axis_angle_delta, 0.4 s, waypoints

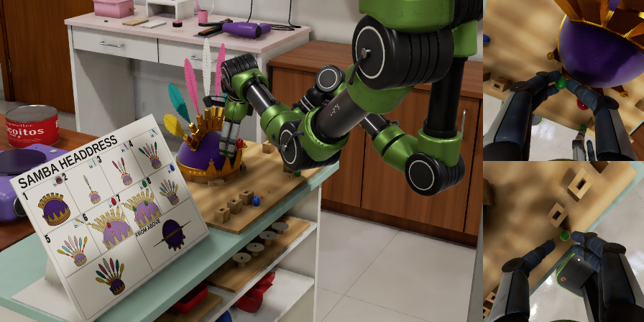R 447 -351 61, 13 -16 -98, -79 -62 0, 24, tips 0 -21 145, 12 20 146, -12 20 146. L 596 -241 107, 17 8 -98, 25 -97 -3, 6, tips 0 11 144, 12 -12 147, -12 -13 146. Base. Camera -159 1366 816, 38 -84 -39, -91 -41 0

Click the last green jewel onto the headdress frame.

right position: 0.4 -0.4 -2.4; rotation: -0.97 -0.24 0.07 0.3; gripper: 2.4; thumb: 0.0 0.0 -0.1; index: 0.0 0.0 0.0; middle: 0.0 -0.1 0.0
left position: -0.1 0.1 -0.9; rotation: 0.29 0.96 0.02 0.4; gripper: 0.0; thumb: 0.0 -2.0 -1.0; index: 0.0 2.0 -0.9; middle: 0.0 1.7 -0.8
base: 0.0 0.0 0.0
